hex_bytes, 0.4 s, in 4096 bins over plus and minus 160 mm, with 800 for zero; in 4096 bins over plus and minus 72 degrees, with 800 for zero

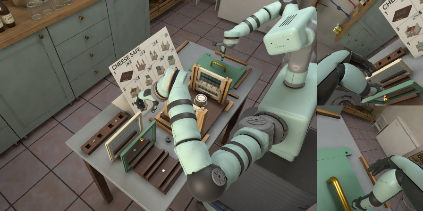R 367 821 1096, -1 100 -1, 23 1 97, 64, tips 13 1 104, 20 77 105, 5 78 105. L -42 639 538, 0 100 0, 93 0 -36, 26, tips 12 -20 105, 20 -59 106, 6 -58 105. Base. Camera 917, 0 76 65, 100 0 0

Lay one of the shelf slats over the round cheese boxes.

5A4BC9A1D8007F09F234D8008008008008008008008008008058027FE800800800AC2800800800800800800800800800800800800
